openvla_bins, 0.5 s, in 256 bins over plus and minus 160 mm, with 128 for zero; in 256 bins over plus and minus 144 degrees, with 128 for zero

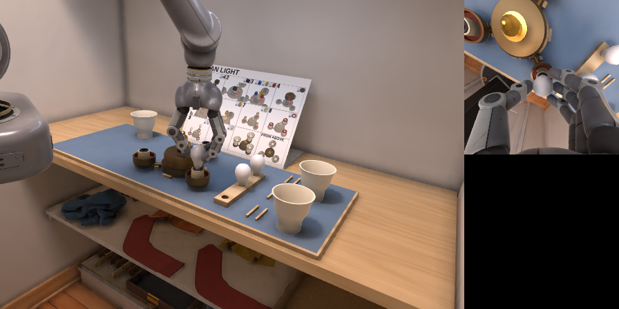R -88 -13 869, -6 92 38, 100 6 2, 37, tips 0 -28 176, 30 21 177, 0 32 179, -30 23 177. Base. Camera 440, 6 -92 -38

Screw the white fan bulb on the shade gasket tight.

129 128 130 124 180 149 36 128 128 128 128 128 128 128 128 128 128 128 128 128 128 128
